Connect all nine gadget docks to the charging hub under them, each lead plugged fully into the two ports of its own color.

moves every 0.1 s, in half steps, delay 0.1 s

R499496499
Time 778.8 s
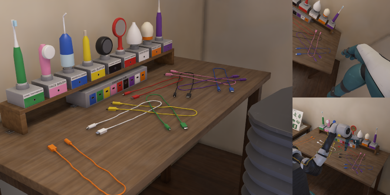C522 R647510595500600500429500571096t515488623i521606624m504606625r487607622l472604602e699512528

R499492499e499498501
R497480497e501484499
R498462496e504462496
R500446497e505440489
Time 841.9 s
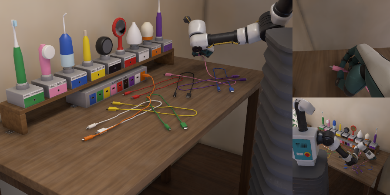C522 R568618678477586546590500545000t517535606i520555608m507545563r490543556l478541551e623566601

R539556525500524500500t501505498i500494497
R520546512500514500500t501506497i501493496
R510538502t501507497
R503522497t501508496i502492495
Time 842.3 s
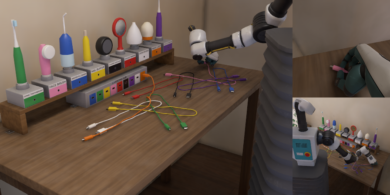C522 R574629682482586549594501533000t518535606i519555608m507545563r490543556l478541551e616566599

R502508496t500505498i501494497
Rt500504498i501496497
R500498497t500504499
hold
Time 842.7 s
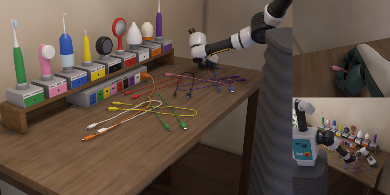C522 R574631681482586549594500533001t518535606i519556608m507545563r490543556l478541551e615566598

Rr500500501
Rt500503499i500496498
Rt500501500i500499500r499500500
R502496499t500499500i500501500r500500499
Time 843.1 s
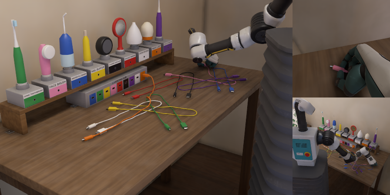C522 R574631681482586549594500533001t518534606i519556608m507545563r490543557l478541551e615566598

R502494499t500497500i500503500
R502494499t500494501i500505499
R500492497502500499500t500491500i499511499m500499505r500499502l500500503
R500486497t500495500i499509500m500498507r500498506l500499503
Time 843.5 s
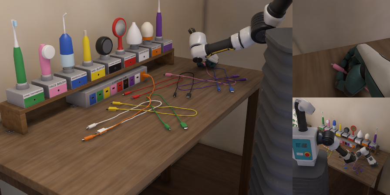C522 R574630682482586548594500533007t518530607i519560607m507545563r490543556l478541551e616566598

R500472497t500499500i499505501m500498508r500499505l501498506
R500454500500498500500m500500506r500499503l500499503
R500446500m500501504r500498504
R502448499r500499505l500500502
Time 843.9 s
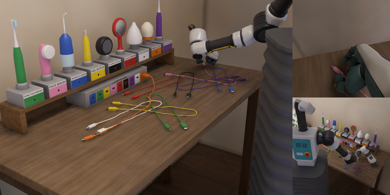C522 R574623682482586549594500534013t518527607i517567608m507543572r490541562l478540556e620565601

R500466497m500500502
Rr500500502
Rl500500502
hold
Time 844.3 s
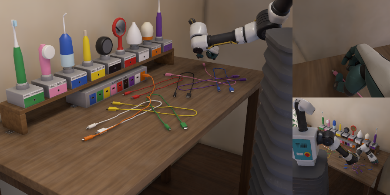C522 R574619682482586549594500534012t518528607i517567608m507543574r490540566l478540558e622564602

hold
R485494482499492498500t500498500i500502500l501499501
R466492463499484498500
R447490443499474498500
R436488433497466500500
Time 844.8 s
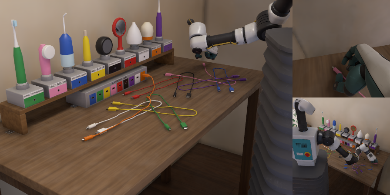C522 R571619678481586547592499539014t518526607i517568608m507543574r490540566l479539560e622565601

R428486427496462498500
R428486427496462498500
R427488426496462498500
R427488426497462497500
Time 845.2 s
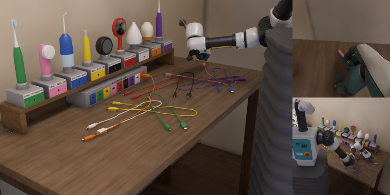C522 R556617664471587539580500560015t518526607i517569608m507543574r490540566l479539560e622570594

R425488427499462498500
R425490427499462498500
R432500432499464498500
R443512441497470497500
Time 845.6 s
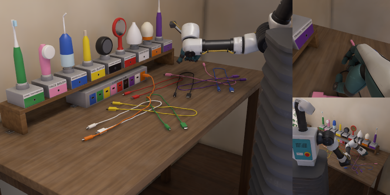C522 R541615649464589529561499579015t518526607i517569608m507543574r490540566l479539560e618574585

R466526463499482498500
R487532485498492501500
R500524497
hold
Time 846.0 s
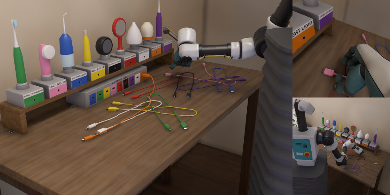C522 R533620641461589522549500587015t518526607i517569608m507543574r490540566l479539560e615576579

R502498499
hold
hold
R487510506500494500500
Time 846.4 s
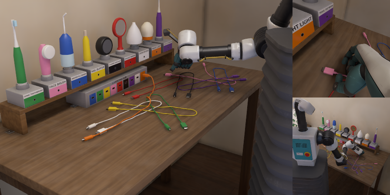C522 R533622641461589522549500587015t518526607i517569608m507543574r490540566l479539560e615576579

R476524512500490500500
R475530513500488500500
R482530507
R491526502501496502500
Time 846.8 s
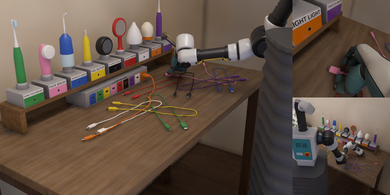C522 R529628644460589519543500590015t518526607i517569608m507543574r490540566l479539560e611575579

R497520500
R502512499
hold
R502500496t499499500
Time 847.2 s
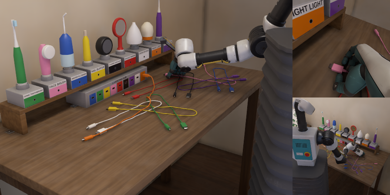C522 R528631644459589519543500591015t518526607i518568608m507543574r490540566l479539560e610575578

Ri499500500
hold
Rt500502500i500498500
Rt500505500i500495500
hold
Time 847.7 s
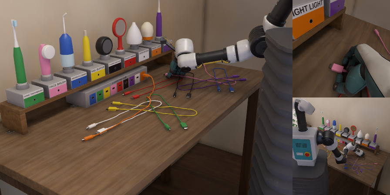C522 R528631644459589519543500591015t517525606i517568608m507543574r490540566l479539560e610575578

Ri501495500
Ri501495500
Rt500502500i501495500
Rt499497500i500495500
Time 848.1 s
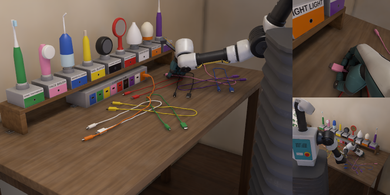C522 R528631644459589519542500591008t518530606i518562608m507543574r490540566l479539560e610575578

Rt500499500i500499500
Rt500505498i501495497m500500498r500501499l500501499
Rt501511496i502492495m500500497r500500497l500500497
Rt501513495i502489494m500500497l501500497
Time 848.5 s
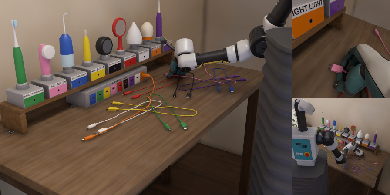C522 R528631644459589519542500591005t518531606i519559607m507543573r490540565l479539559e610575578

Ri502489495m500500497r500500497l501500497
R502498499t501512495i502488494m500500497r500500497l501501497
Rt501512494i502487493m500500497r500500497
Rt500512494m500500497r500500497l500500498
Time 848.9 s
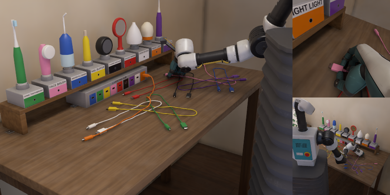C522 R528631644459589519543500591004t518532606i520559608m507543570r490540562l479539556e610575578

Rm500500497r500500497l500500498
hold
R502492499t501513494m500500497r500501498l500501498
R502476499
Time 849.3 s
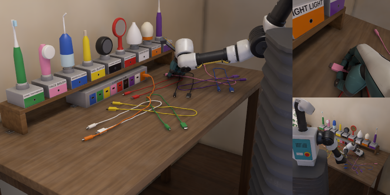C522 R528631644459589519542500591004t518532607i518559608m507543566r491540559l479540553e610575578

R506456500500504500500t501512494i503487493m500501497r499501498
R518440509500512500500t500508496i502491496r499501498l500501499
R532432520502522499500t500505497i500493497
R549426530502532499500t500506497i498492496m500501499r500502499l500501499
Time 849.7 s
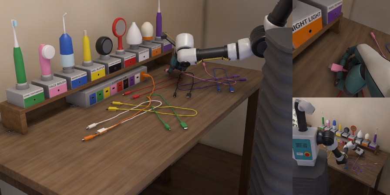C522 R530624644460589521546500589004t518532607i521559609m507544563r490541557l479541552e612575580

R563432538500542500500t501508496i501490495
R574448545500550500500t500509495i502489494
R578476549499554498500t501511494i503488493
R575512549499554498500t501512494i502487492
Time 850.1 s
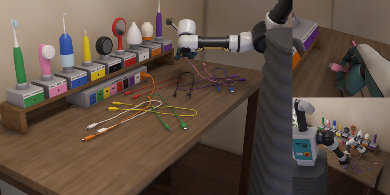C522 R542611652467589531568500574005t518532607i519559609m507545562r490542556l478542551e615572588

R571542547500550500500
R567560543500546500500t500507497i499490495
R554560533500538500500t500506497i500492496
R538556520500526500500t500507496i501491495
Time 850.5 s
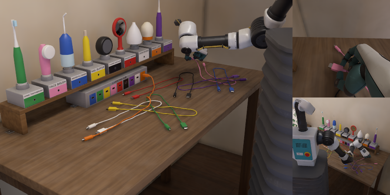C522 R557618663479589540589500546005t518532607i518559609m507545562r490543556l478542551e614569592

R521546509502514499500t500509495i502489494
R508536501t500508496i502490494
R503524497t500505497i502492496
R500510497500500500500
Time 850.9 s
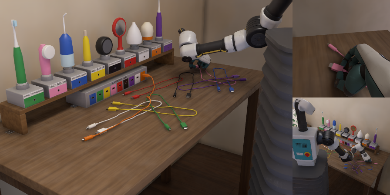C522 R562630666485589543594500534005t518532607i518559609m507545562r490543556l478542551e609569591

hold
hold
hold
Rt500503499i500495498
R500496500t500501500i500499500
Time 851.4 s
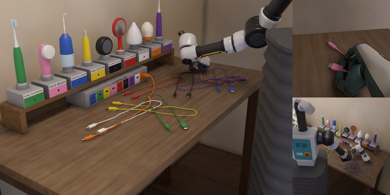C522 R562631666485589543594500534005t518532607i519559609m507545562r490543556l478542551e608569591

Rt500498500i500502500
R500494500t500496501i500504500
R502492499t499492500i499509499m500499502r500499501l500499501
R499486498t499491501i499509499m500499506r500497503
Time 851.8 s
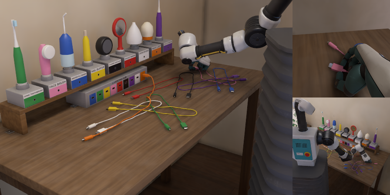C522 R562630666485589542594500534008t518530607i519562609m507545562r490543556l478542551e608569591

R500472497t499497499i499505499m500500507r500498506l501498505
R500456497m500500506l500499504
R502446499m499500506l501498504
R500448500r500500502l501498503
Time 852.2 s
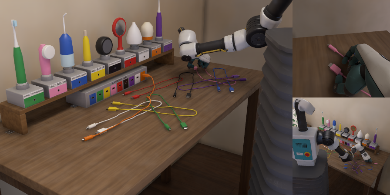C522 R562626666485589543594500534018t517524607i518569608m507544569r490540561l479540555e610569592

R502466499m500499503r500500502l501499503
Rr500500502
R500496497m500500501r500500502
Rr500500502l500500501
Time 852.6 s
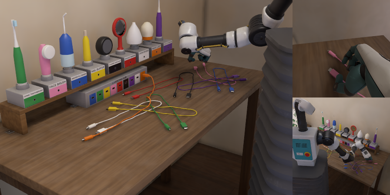C522 R562619666485589543594500534016t517525606i517569608m506543574r490540565l479539558e613568594

hold
Rl500501501
R498496494500498500500
R488494479501488502500t500504499i500496499m500500499l500501500
R472492458501476502500t500501500i499500500m501500500
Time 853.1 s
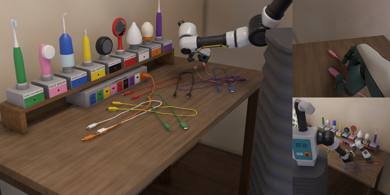C522 R561619665484589542593500536015t517526606i517568608m506544574r490540566l479539559e613568594

R457492434501462502500t501505498i501495498m500500499r500500499l500500499
R447490422501452502500t500499500i500500501m500500501r500500501l500499500
R444490414503446503500t501503499i501495499m500500499r500500499l500500499
R439488412503446503500t501507498i501492497m500500497r500500497l501500497
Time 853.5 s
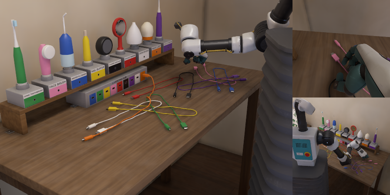C522 R552618652472589537580500559011t517528605i518566607m506544574r490540566l478539559e617573588

R442490418503450503500t500499501i500501500m500500501r500500501l500500501
R444490424503452503500r500500501
R457492439501460502500m500500502l500500502
R470492455501472502500
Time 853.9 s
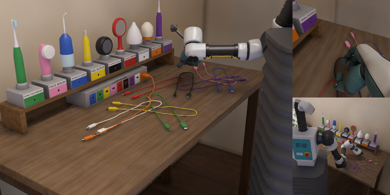C522 R540616636460588527555500583011t517528606i518565607m506544574r490540566l478539559e621578578

R484496474501484502500
R494498490
hold
hold
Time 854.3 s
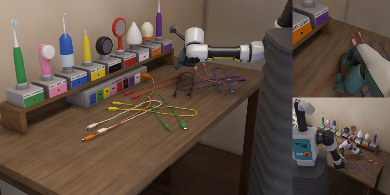C522 R537616632457587523547500588013t517527606i518567607m506544574r490540566l479539559e622579574

hold
B500501506
B500503517
B500505530
B500506542
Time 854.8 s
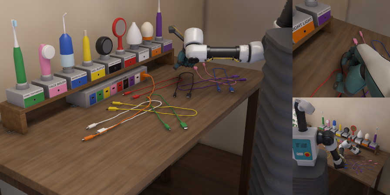C522 R534616629456587522545500589013t517527606i518567607m506544574r490540566l479539559e621579574

B500508552
B500509562
B500510567
B500511573
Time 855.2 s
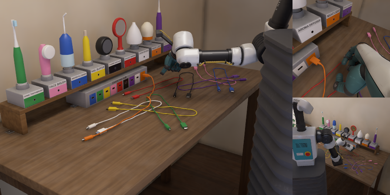C522 R516616610454587515531500595013t517527606i518567607m506544574r490540566l479539559e611579568

B500512576
B500512577
B500511576
B500511573
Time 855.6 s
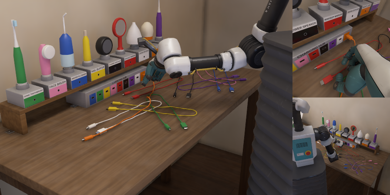C522 R493616572451587503506500600013t517527606i518567607m506544574r490540566l479539559e594579554

B499510567
B499509558
B500508551
B501506540
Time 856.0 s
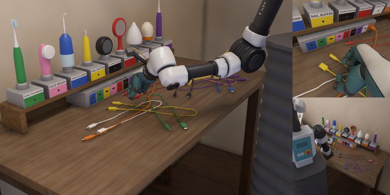C522 R484616543452587495489500599013t517527606i518567607m506544574r490540566l479539559e587579545

B500504528
B500502516
hold
hold
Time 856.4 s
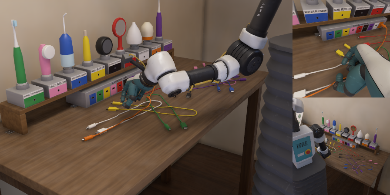C522 R480616527452587490480500598013t517527606i518567607m506544574r490540566l479539559e583579539

hold
hold
hold
R488496480500490500500
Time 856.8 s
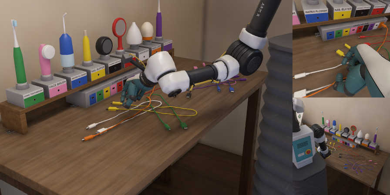C522 R480616528452587490479500598013t517527606i518567607m506544574r490540566l479539559e583579539

R474494458500480502500
R460492436500470502500
R452492424500464502500
R444490416498460502500
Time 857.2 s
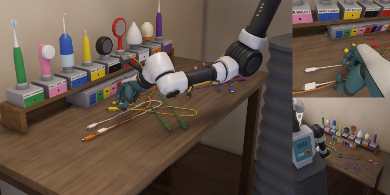C522 R476616521453587484468500595013t517527606i518567607m506544574r490540566l479539559e581579535

R444492414498458502500
R450502422498462504500
R458516434498468504500
R476528460498480502500
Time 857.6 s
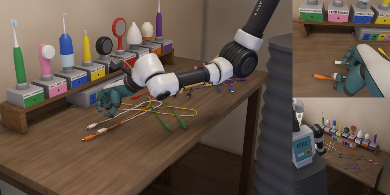C522 R463616502459586470441500581013t517527606i518567607m506544574r490540566l479539559e573576524

R492532484
R502524498500498500500
hold
hold
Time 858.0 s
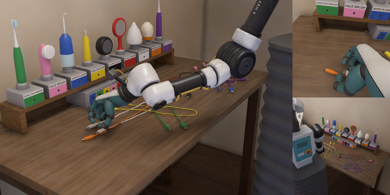C522 R461622498461586467436500577013t517527606i518567607m506544574r490540566l479539559e572576522

hold
R494502496500490500500
R486510492500480500500
R480514490500474502500
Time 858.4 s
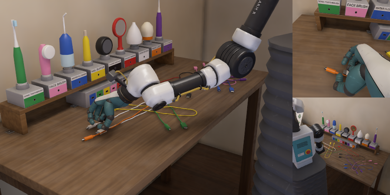C522 R460622497462586465433500574013t517527606i518567607m506544574r490540566l479539559e572576523

R480516488500472502500
R484520488500476500500
R492524492500484500500
R498524496500492500500
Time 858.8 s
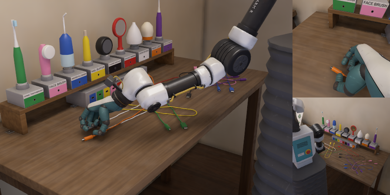C522 R457627495469586459421500561013t517527606i518567607m506544574r490540566l479539559e568574523

R502518498
R502508498
Rr500500501
hold
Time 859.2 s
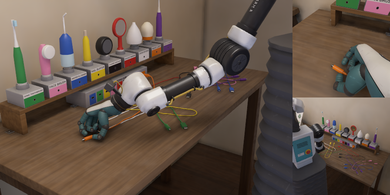C522 R456630495469586459420500559013t517527606i518567607m506544574r490540565l479539559e567573522

Rr500500502
hold
Rt500505500i500496500
Rr500500501
Ri500495500
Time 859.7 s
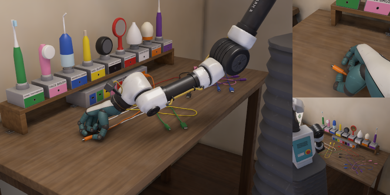C522 R456630495469586459420499559012t517528606i518566607m506544574r490540565l479539559e567573522

R504504500498500500500i500495500
Rt500501500
Rt500498500i501495500
Rt500496500i501495500
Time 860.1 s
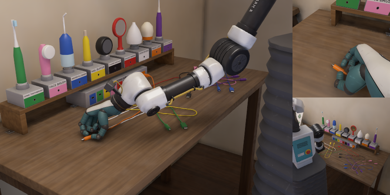C522 R456630495469586459419500559004t517532607i518560608m506543574r490540565l479539559e567573522

Ri501495500
Ri500495500
Ri500495500
Rt500503499i500499499
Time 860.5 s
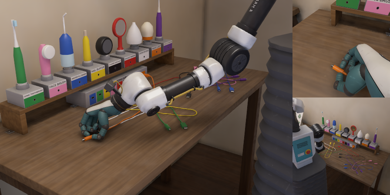C522 R456630495469586459419500559005t517529606i519554608m506543574r490540565l479539559e567573522

Rt501507498i501497497m500500498r500501499l500500498
Rt501510497i501494496m500500497r500500497
Rt501510496i502492495m500500497l501500497
R506504500t500508496i502491495m500500497r500500497
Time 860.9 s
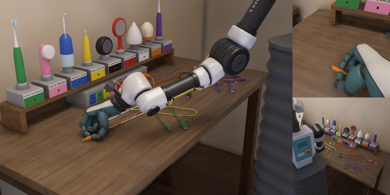C522 R456630495469586459419500559002t518532607i519554607m506544572r490541564l478539558e567573522

Rm500500497r500500497l501501498
Rm500500497l501501498
Rt500507495m500500497r500500497l500500498
Rm500500497l500500498
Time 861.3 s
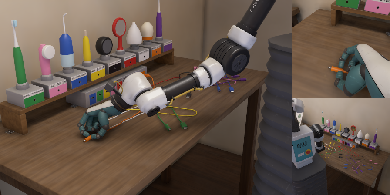C522 R456630495469586458419500559001t518533607i523554608m506544568r490540560l479540555e567573523

hold
Rm500500497r499501498l500501498
hold
hold
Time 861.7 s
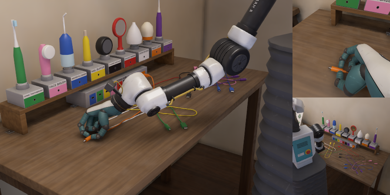C522 R456630495469585458419500559001t518533607i523554608m507544565r490541557l479540553e567574523

R504484500t501507495m500501498r500501499l500501499
R504462504500502500500t502513492i500486491m500501500r500502499
R506436520500510500500t502515490i500483488m500501500
R512426542500518500500t502511493i500486491m500501500
